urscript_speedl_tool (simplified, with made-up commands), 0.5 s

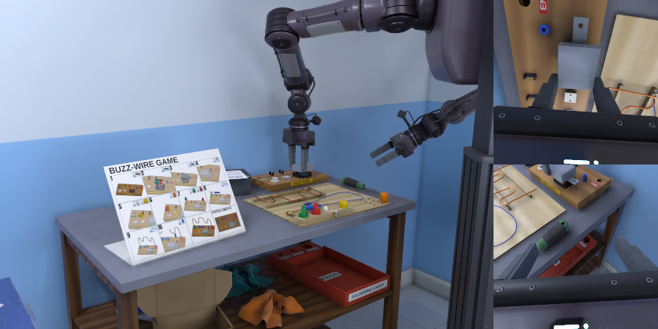R 439 371 1649, -84 55 7, 9 0 100, 110. L 171 391 1631, 0 100 -1, 59 -1 -81, 48. Base. Camera 459, 0 23 97, 100 0 0

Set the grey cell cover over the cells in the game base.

right: speedl(in_tool([0.000, 0.000, 0.000, 0.00, 0.00, 0.00]), a=5)
right: rq_move(0)
left: speedl(in_tool([0.001, -0.009, 0.004, 0.00, 0.00, 0.04]), a=5)
left: rq_move(151)
set_base([0.000, 0.000, 0.000])
